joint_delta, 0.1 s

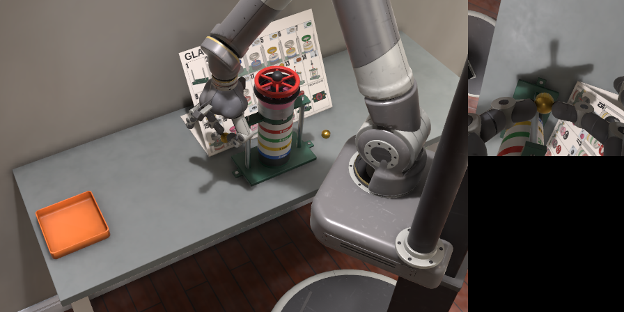R joints 3 17 -3 130 -9 36 1, 468 -44 174, 4 -2 -100, 96 -27 4, 17, tips 0 -23 158, 30 95 176, 0 17 160, -30 96 176. Torso joints 772. Base. Camera -72 879 1235, 33 -60 -73, -88 -47 -2

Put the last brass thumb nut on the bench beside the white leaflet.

R491572517487515419507485t500505497i500500500m500492496r500500500 B500500500
